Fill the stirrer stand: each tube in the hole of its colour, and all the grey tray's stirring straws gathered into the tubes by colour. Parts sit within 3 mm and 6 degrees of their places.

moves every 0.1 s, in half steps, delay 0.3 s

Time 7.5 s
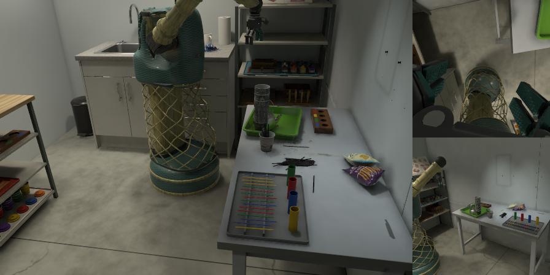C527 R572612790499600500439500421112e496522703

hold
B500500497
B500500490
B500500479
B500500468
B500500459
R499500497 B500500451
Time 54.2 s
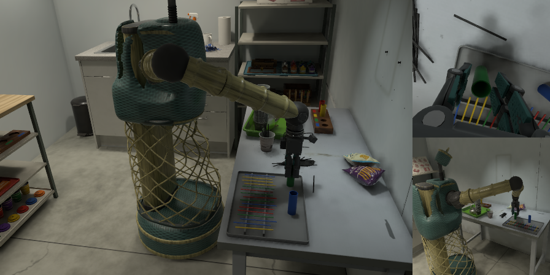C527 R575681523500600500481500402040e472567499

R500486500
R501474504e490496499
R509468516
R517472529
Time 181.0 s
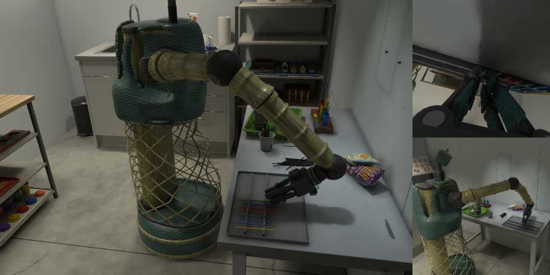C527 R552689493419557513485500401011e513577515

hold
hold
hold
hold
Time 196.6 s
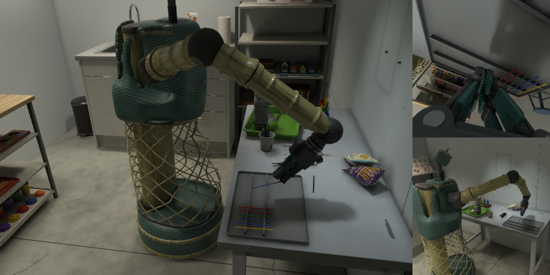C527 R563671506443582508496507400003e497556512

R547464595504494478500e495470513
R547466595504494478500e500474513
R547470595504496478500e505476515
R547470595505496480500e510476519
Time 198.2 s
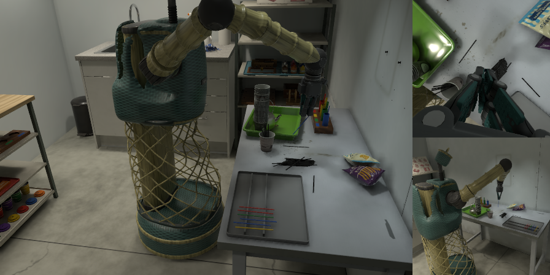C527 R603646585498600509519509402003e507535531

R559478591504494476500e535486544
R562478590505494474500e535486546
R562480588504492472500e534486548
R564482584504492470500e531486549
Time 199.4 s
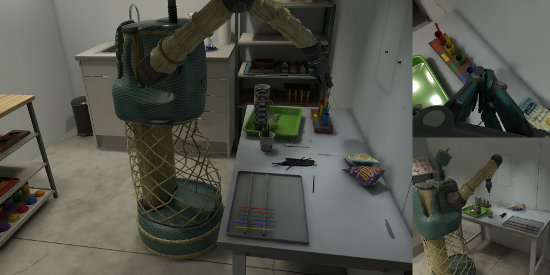C527 R639634632547586520538500407003e527526558

hold
R501500498
R501500496
R501502496
hold
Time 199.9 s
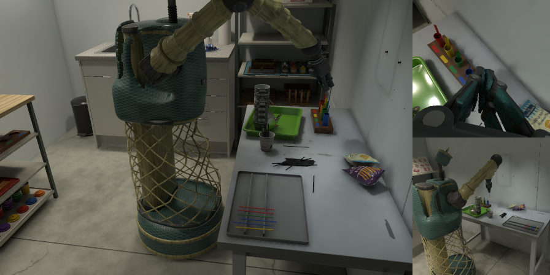C527 R639635631548585520538500407003e527525559

hold
hold
R504506514
R510516527e520504526
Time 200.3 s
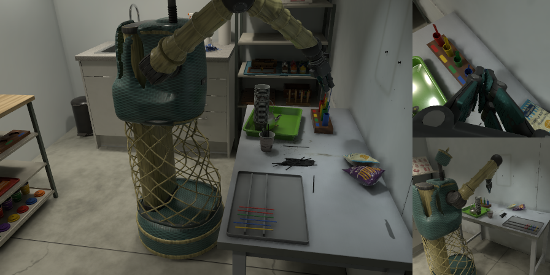C527 R639635631548585520538500407003e527526559

R514526539498500499500e530506536
R516532544
R511538534
R506546519
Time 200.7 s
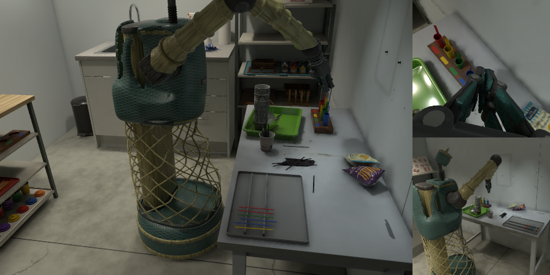C527 R641637634548585520538500407003e529526561

R502552507
R501558503e523518519
R501564503
R501570498
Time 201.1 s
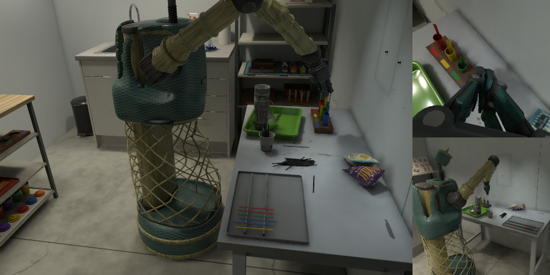C527 R643648640548585519538499407003e537529571

R500566500
R500556500e523518525
R499532497e513512511
Re503504503
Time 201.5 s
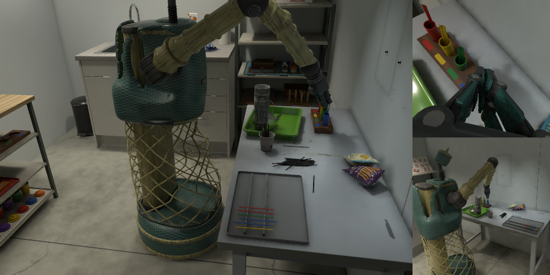C527 R643661640548585519538499407003e541532575

R498500499
hold
R499500502500500500505
R500500500
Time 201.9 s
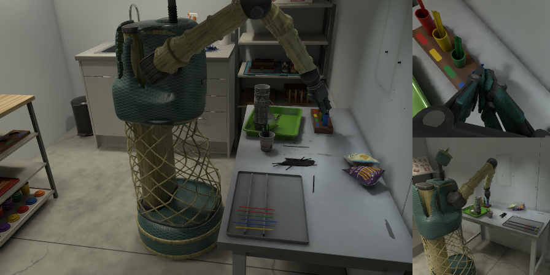C527 R643667640549585519538499407003e544534578

R500498500
hold
R500496500
R492482497
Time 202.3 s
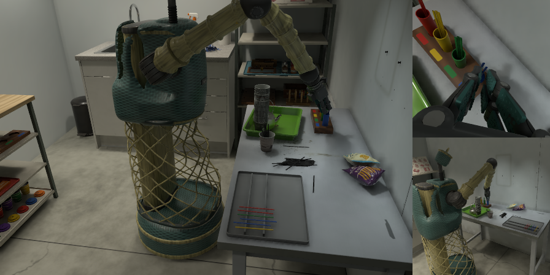C527 R643667640549585519538499407011e544534579

R486468493499500502500
R479464486499504510500
R474470476497506520500
R468478463497506527500
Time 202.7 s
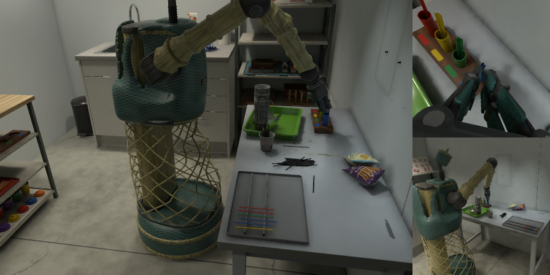C527 R642664639548585519538499407011e543533578

R461482448498508529500
R454486433498508529500e471520426
R449492416496508528500e465520424
R446498405497508527500e461516429
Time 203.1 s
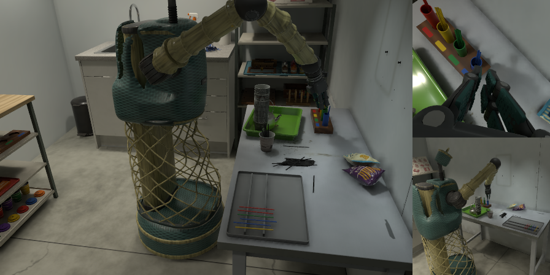C527 R636658633536592516533503406011e538534567

R447502403497508527500e461514437
R447502403498508525500e461514442
R448506401496508524500e460514446
R450510400496506522500e462514451
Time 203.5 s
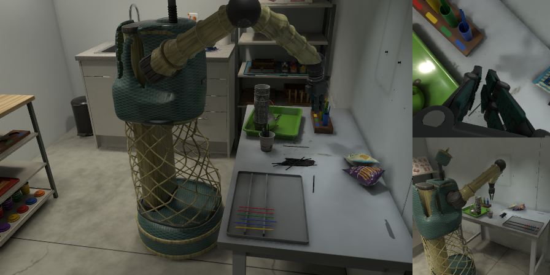C527 R625656615518598513526507404011e531537551

R450512400496506522500e463514453
R452510402497506520500e465514456
R450512402497506520500e464514458
R450514400497506520500e466514463
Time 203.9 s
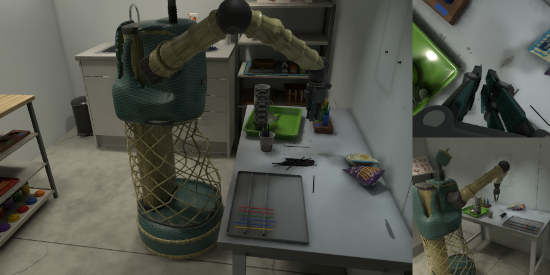C527 R614658594502599511520510403011e522540539

R452514401497506520500e468514465
R452516401495506520500e469516468
R452516402495506520500e470514470
R450516400497506520500e472516471
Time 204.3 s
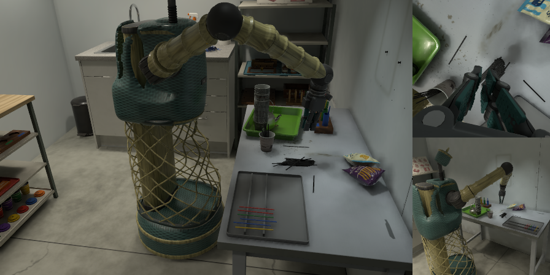C527 R603660573488599510514511402011e514543530

R452516402497504520500e477516475
R452520402495504520500e479520476
R452520402495506520500e481522476
R453520403498506518500
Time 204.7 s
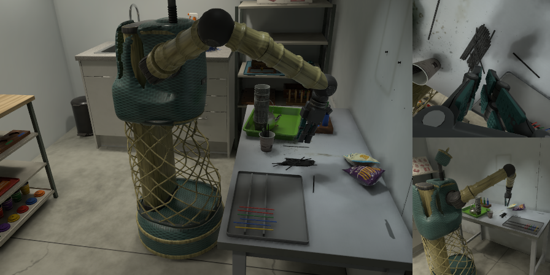C527 R591664550474596509508512401011e505548521

R452520402497506520500
R453518403495506520500e493522485
R453518403495506520500e493524485
R451522404496506522500e500528487
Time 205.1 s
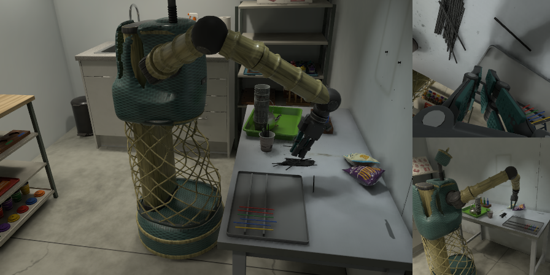C527 R582668531463592510503512401011e502551517

R451524404496506524500e506534489
R451524404495506526500e511534493
R452524407495506526500e518538496
R455522412494506528500e524542498
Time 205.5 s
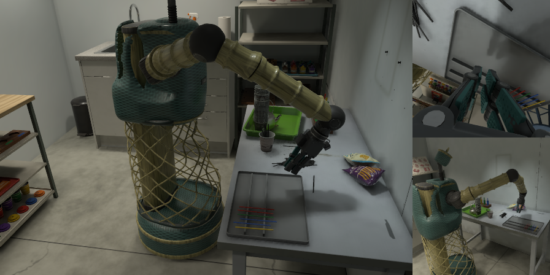C527 R571672511449586510497510401011e500556514

R456524421496508530500
R461522437496508528500
R468520453494506528500
R476514471495506526500
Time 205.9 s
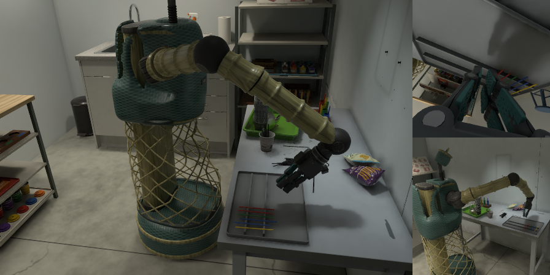C527 R560678489432572512488506401011e504568512

R486510486496506522500
R493504495497502514500
hold
hold
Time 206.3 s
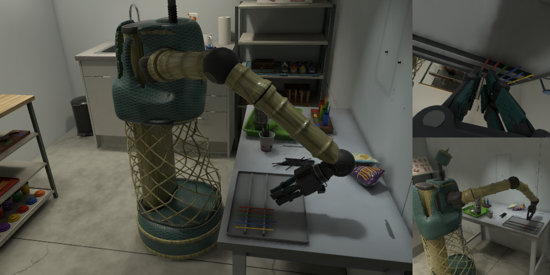C527 R554681482421559515482501402011e512576514

R501498503
hold
hold
hold
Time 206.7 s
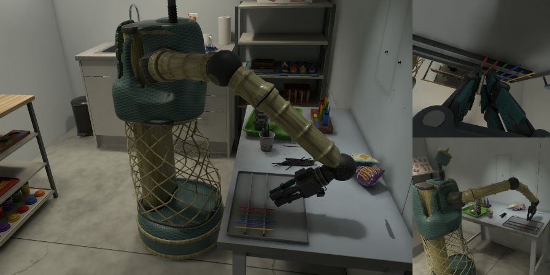C527 R554681481419557514483500402011e513577515

R499498504
R497498501
hold
hold
hold
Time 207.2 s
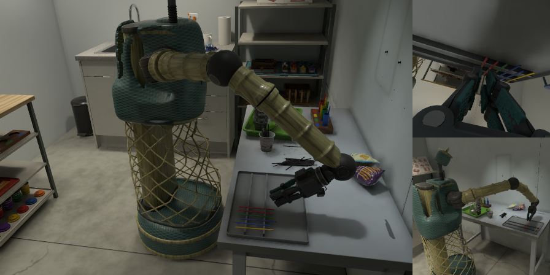C527 R554681482419557514483500401011e513577515

R492514504
R483530507
R479536505e491520488
R486530504
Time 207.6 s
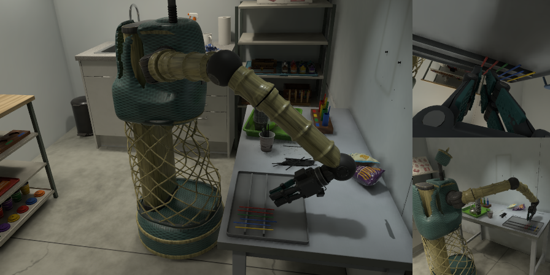C527 R554681481419557514483500401011e513577515

R493518502
R499504502
R499498502
hold
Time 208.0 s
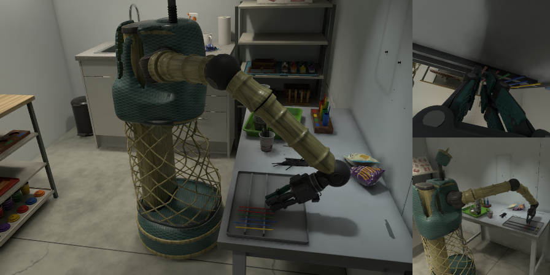C527 R550688482419557514483500402011e511580513

R498500499500500500496
hold
R499498502
hold
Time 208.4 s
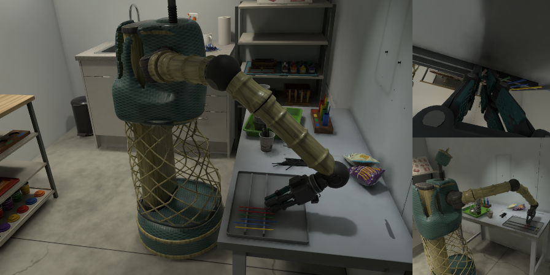C527 R550689482419557514483500401011e511580513

hold
hold
hold
hold
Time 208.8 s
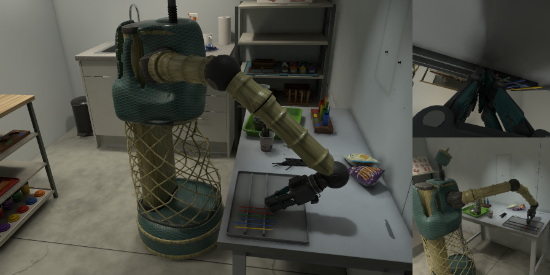C527 R550689482419557514483500401003e511580513

R501498503
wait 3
R500482500
R501466503499500497500
R505462510500498489500
R509466518502496482500
R515466531504494478500
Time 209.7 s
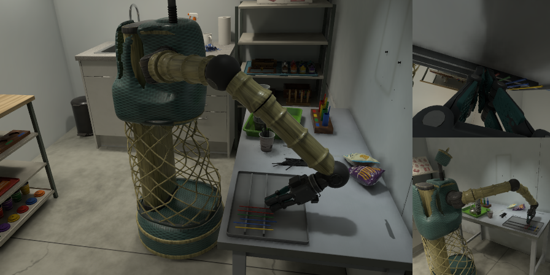C527 R550686482419557514483500401003e510577513

R523464548502492475500e456448491
R533460569503492473500e460446494
R537458581503492473500e466446501
R541460589504494476500e473452505
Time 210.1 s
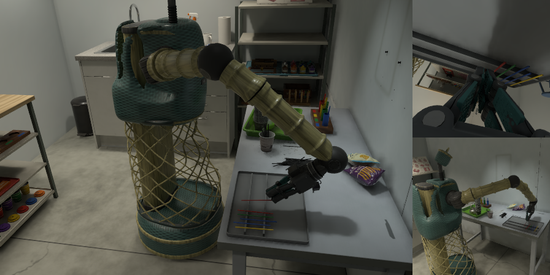C527 R552680486426566513486503401003e505569512

R542464593504494478500e481462506
R545464596503494480500e490462511
R546466599503496480500e497464514
R545468601504496482500e501470515
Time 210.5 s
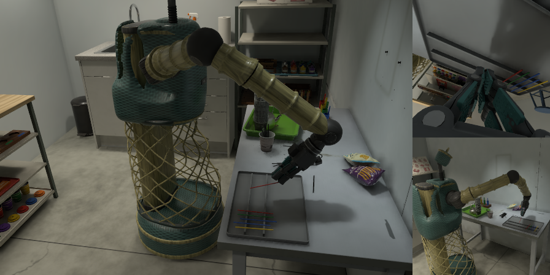C527 R560672502439579510493507400003e497558512

R544470598504496482500e507472517
R545470596504496482500e510474519
R545472596503496484500e514476520
R547472601502496484500e519478524
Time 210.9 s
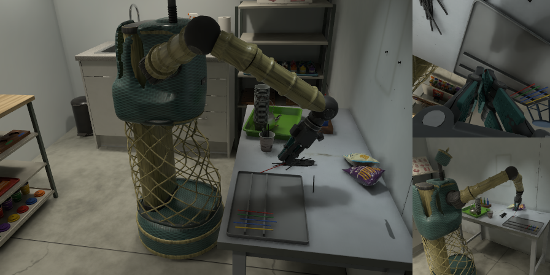C527 R569665523451587508499509400003e496550515

R547472601502496484500e522478527
R546474599503496484500e524478528
R544476598503496484500e526480528
R545476596503496484500e526482528
